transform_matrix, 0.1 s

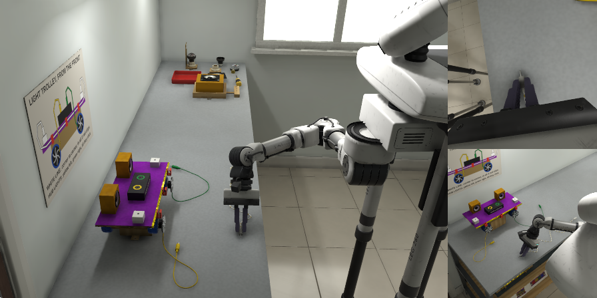R 565 -78 18, 4 49 -87, 100 -10 -1, 10. Base. Camera 724 983 868, -8 -88 -47, -100 8 2
matrix: 0.088 0.995 0.039 0.565 0.864 -0.095 0.495 -0.078 0.496 -0.010 -0.868 0.018; gripper: 0.010
base: 0.000 0.000 0.000

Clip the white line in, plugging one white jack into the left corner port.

matrix: 0.086 0.995 0.042 0.564 0.864 -0.095 0.494 -0.081 0.496 -0.006 -0.869 0.023; gripper: 0.000
